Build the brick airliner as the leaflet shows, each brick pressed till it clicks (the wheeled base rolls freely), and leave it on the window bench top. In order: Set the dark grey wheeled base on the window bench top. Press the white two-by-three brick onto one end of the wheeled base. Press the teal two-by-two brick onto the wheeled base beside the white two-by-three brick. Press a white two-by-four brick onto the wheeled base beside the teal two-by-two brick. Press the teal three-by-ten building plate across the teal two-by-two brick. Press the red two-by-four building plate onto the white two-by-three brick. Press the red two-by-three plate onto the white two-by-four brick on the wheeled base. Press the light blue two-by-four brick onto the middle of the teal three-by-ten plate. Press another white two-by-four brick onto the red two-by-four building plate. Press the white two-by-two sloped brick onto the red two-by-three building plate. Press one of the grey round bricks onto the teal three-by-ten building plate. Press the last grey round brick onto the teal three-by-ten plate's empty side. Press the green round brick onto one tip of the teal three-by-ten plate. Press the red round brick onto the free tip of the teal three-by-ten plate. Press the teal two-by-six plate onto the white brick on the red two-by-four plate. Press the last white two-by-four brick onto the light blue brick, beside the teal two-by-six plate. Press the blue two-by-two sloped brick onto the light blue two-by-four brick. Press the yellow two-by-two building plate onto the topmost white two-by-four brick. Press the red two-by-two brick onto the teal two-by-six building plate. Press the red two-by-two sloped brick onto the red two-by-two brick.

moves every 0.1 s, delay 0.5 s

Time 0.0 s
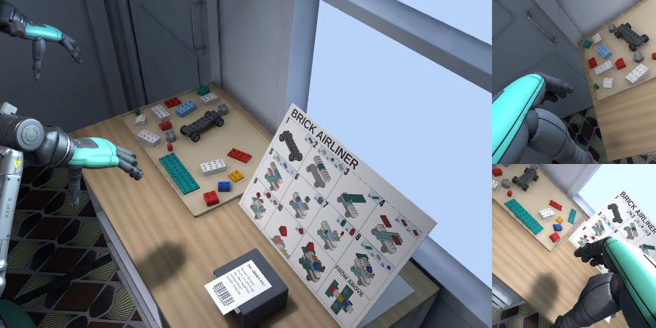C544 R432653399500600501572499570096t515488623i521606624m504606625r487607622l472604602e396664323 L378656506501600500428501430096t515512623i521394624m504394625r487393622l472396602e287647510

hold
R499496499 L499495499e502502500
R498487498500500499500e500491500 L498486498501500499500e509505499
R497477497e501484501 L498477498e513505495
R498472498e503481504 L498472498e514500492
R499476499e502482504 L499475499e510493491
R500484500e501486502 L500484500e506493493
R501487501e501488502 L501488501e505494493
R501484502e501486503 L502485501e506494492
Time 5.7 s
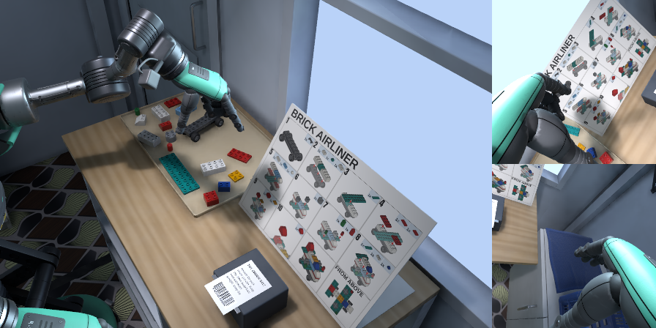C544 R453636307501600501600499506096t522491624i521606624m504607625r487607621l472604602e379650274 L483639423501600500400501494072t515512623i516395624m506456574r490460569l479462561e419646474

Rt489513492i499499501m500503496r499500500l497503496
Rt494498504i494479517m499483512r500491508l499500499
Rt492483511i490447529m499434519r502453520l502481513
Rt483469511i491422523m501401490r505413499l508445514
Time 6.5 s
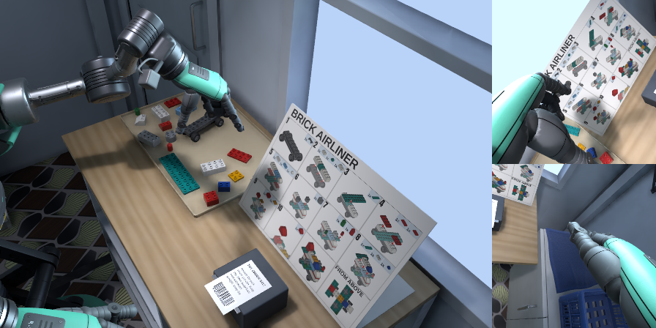C544 R453636307501600501600499506014t558595582i521620617m504629620r483628612l461617591e379650274 L483639423501600500400501494072t515512623i516395624m506456574r490460567l479461560e419646474

Ri500496499m500500494l501500493
Rt498498499 L500500501
Rt498498499 L501503505501502501500
L503509514503505503500e496501512
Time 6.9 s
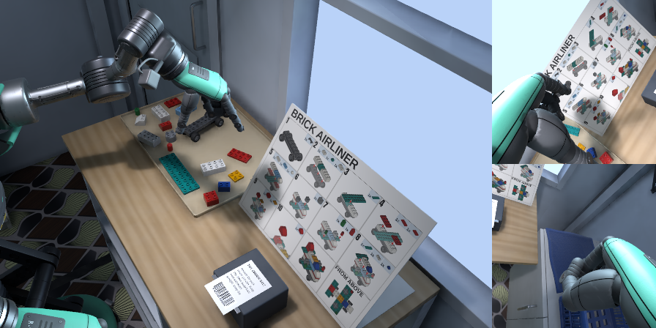C544 R453636307501600501600499506000t528549585i517552626m506544581r490540570l477539567e379650274 L483639423501600500400501494072t515512623i516395624m506456574r490460567l479461560e419646474

Rt499500498 L505516526505509506500e494501519
L507523538506513508500e490504527
Rt500500499 L507530548506517509500e487505533
L505534557504520510500e482505539
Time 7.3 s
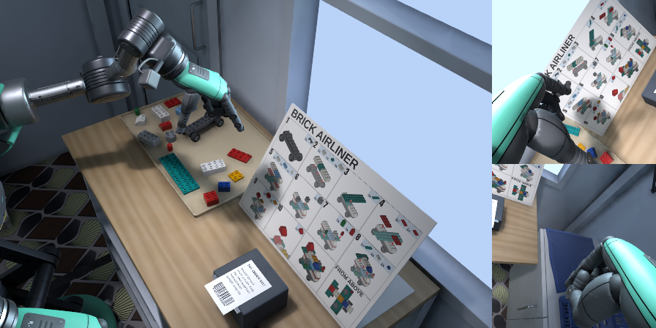C544 R453636307501600501600499506000t522544582i517548625m506544575r490540566l478539560e379650274 L483640424500600501400500495072t515512623i516395624m506456574r490460567l479461560e418646474

L501537566502521510500e477506542
L497539573500522509500e473506543
L492539577497522507500e466505544
L487539578494520504500e461506543
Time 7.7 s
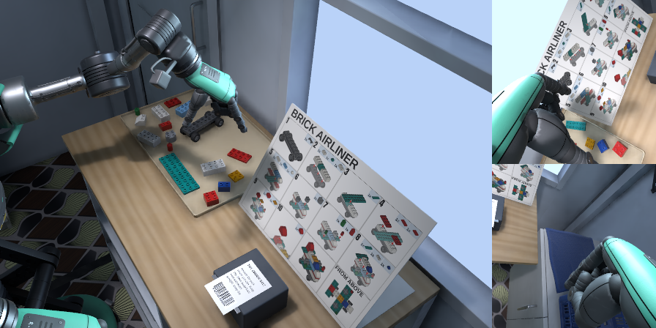C544 R453636307501600501600499506000t521544580i517548625m506544575r490540566l478539560e379650274 L485649438491599510401490513072t515512623i516395624m506456574r490460567l479461560e415647484

L483535577493518501500e460505538
L480533575492515498500e459505533
L478529569491512495500e458503529
L478524562492509492500e460503524
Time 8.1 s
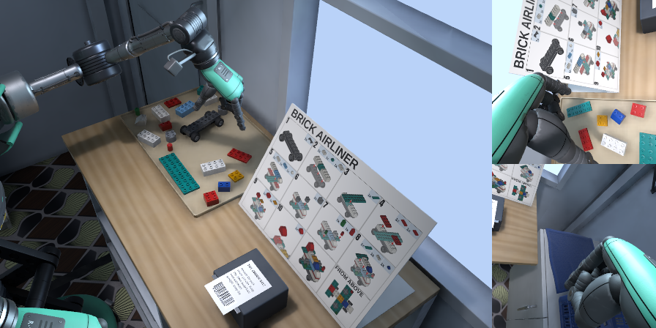C544 R453636307501600501600499506000t521544580i517548625m506544575r490540566l478539560e379650274 L484665468482597515412477542072t515512623i516395624m506456574r490460567l479461560e403650502

L479519554494506492500e466505517
L481514544495504492500e472503513
L485511533497502494500e479500509
L490507520498501496500
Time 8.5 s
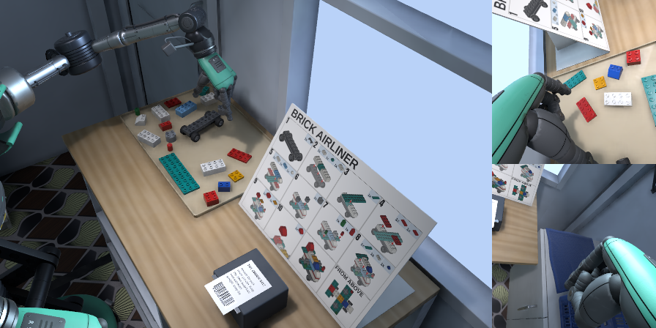C544 R453636307501600501600499506000t521544580i517548625m506544575r490540566l478539560e379650274 L476680499487599507423485563072t515512623i516395624m506456574r490460567l479461560e386652517

L497502508
L499501502
hold
hold
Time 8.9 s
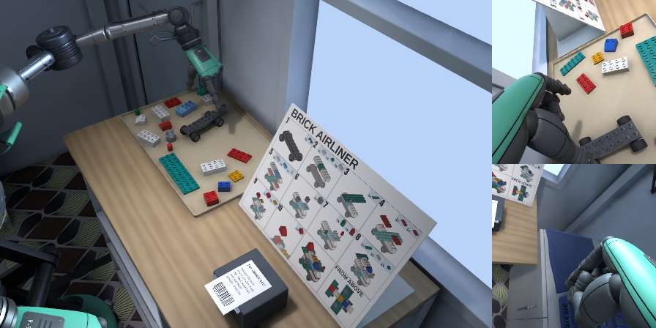C544 R453636307501600501600499506000t521544580i517548625m506544575r490540566l478539560e379650274 L469686517498600501427498568072t515512623i516395624m506456574r490460567l479461560e375653522

R502496509498495499500 Lt500499500i500501500
R504493518495489497500 Lt500494502i500506502
R507494530493481494500 Lt500489501i500511501
R508497539491476492500 Lt500486501i499515499
R509500545490472490500 Lt500488498i499512496
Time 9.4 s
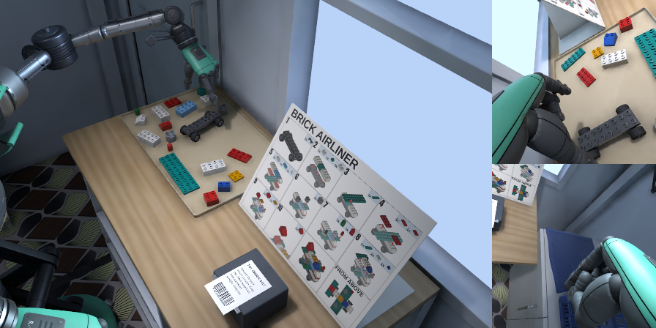C544 R453636307501600501600499506000t521544580i517548625m506544575r490540566l478539560e379650275 L468687521500600500427500568072t515512623i516395624m506456574r490460567l479461560e372653523

R509500548491470489500e513503506 Lt500491494i500510490
R510501549493469487500 Lt500490487i501511484
R510501549494469486500 Lt500489484i501511486
R510503548496468485500 Lt500490488i501510492
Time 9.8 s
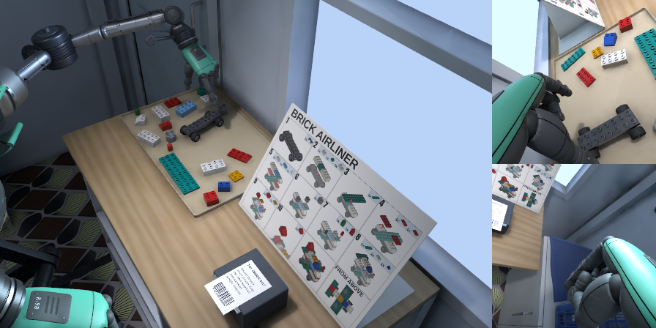C544 R455634314506600495598495521000t521544580i517548625m506544575r490540566l478539560e384650276 L468687521500600500427500568064t515507624i516400625m506456574r490460567l479461560e372653523

R510505547498468485500 Lt501488493i501510498
R511512546500468484500 Lt501490498
R511520546502469484500 Lt502490499i501505500
R510531543503471486500 Lt500498499i500501499
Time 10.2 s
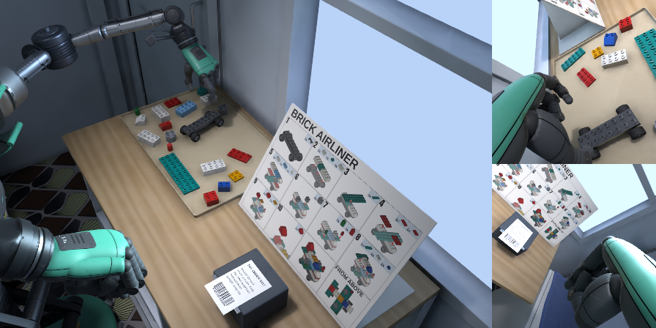C544 R459634333526596488578486560000t521544580i517548625m506544575r490540566l478539560e390651279 L468687521500600500427500568040t516492619i515418616m506456574r490460567l479461560e372653523

R509541539504473488500 Lt500498498i501506497m500500498r500499498l500500498
R508550532505477490500e494529501 Lt499503500i500503500m500501500r500500499l499500500
R506554524505482492500 Lt500498500i500502501l500500501
R504557517503487494500 Li500502501m500500501l500500501
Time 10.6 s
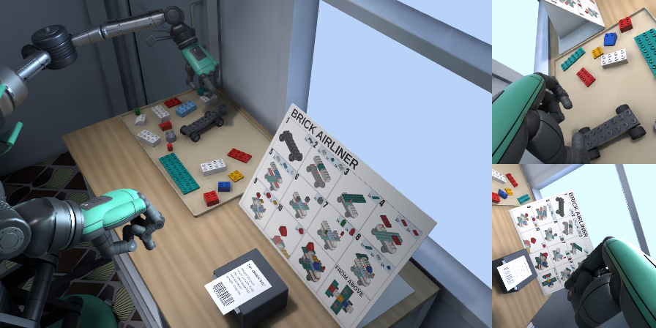C544 R464636354549587501539477589000t521544580i517548625m506544575r490540566l478539560e396656283 L468687521500600500427500568020t516478607i517430608m506456574r490460567l479461560e372653523

R503558512502491496500 Lt501490497i501508496m500500498r500499498l501500498
R502554508502494498500 Lt501499500i500501500m500499500r500500501l501500500
R501548504501497499500 Lt501500501i500497501r500500501
R500537502 Lt500503502l500500501
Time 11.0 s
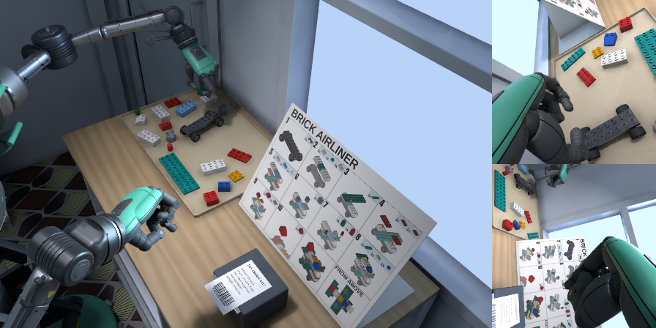C544 R469655373559575529495467594000t521544580i517548625m506544575r490540566l478539560e395671284 L468687521500600500427500568014t517475606i518435607m506457573r490460565l478461559e372653523

R499527501500499500500 Lm500500501
R499514500
hold
R500500500
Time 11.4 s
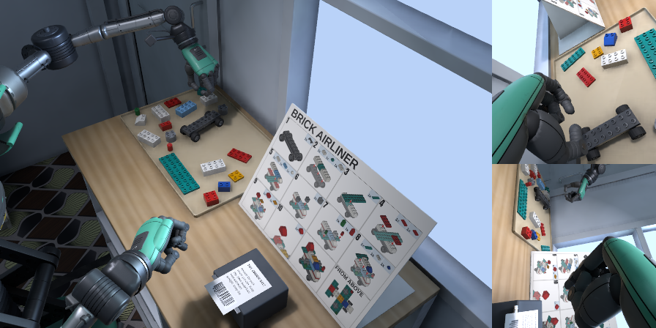C544 R470678378559571539482465592000t521544580i517548625m506544575r490540566l478539560e390680284 L468687521500600500427500568007t517469605i518438606m506457573r490460565l479461559e372653523

hold
L499501500
L498507499
L497515499
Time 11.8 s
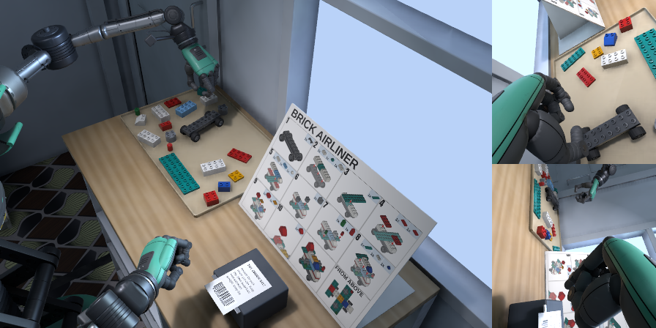C544 R470687378559571540481464592000t521544580i517548625m506544575r490540566l478539560e388683284 L468687521500600500427500568011t517472607i518434608m506456574r490460566l479461559e372653523

L497520500501500500500
L498521501
L499522500
L500522499
L500522500
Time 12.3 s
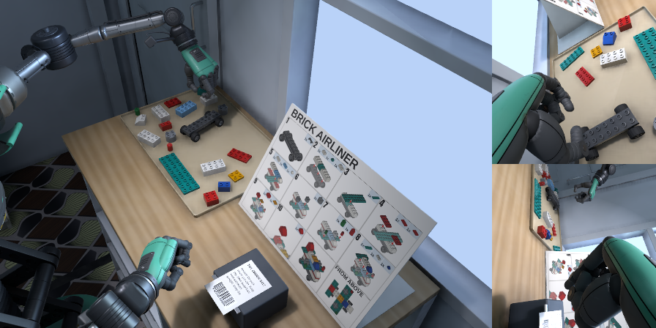C544 R470687378559571539481465592000t521544580i517548625m506544575r490540566l478539560e388683285 L467690520500600500427500568011t517472607i518434608m506456574r490460566l479461559e371654524

L500522500
L500522500
L500522500
L499519500
